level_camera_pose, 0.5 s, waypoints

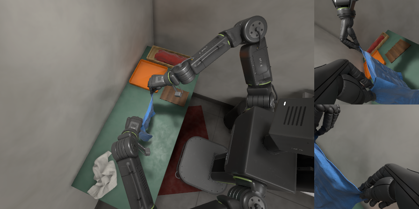R -25 678 360, -21 98 2, -97 -21 9, 0, tips 13 40 105, 22 44 106, 2 38 105, -11 38 102, -24 40 91. L -94 687 185, -14 98 17, -26 13 -96, 0, tips 13 -29 106, 19 -43 106, 2 -40 106, -11 -38 103, -23 -40 92. Base. Camera 1783, 0 92 39, 100 1 0
R494669340479598502403479509000t500500500i500500500m500500500r500500500l500500500 L477672296486598517474513404000t500500500i500500500m500500500r500500500l500500500 B500500500

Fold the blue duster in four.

R502671337484599502402484510000t502523490i494486494m501494497 L485675293485597517440505420000t503473489i497515493m502507496r500499500l500499500
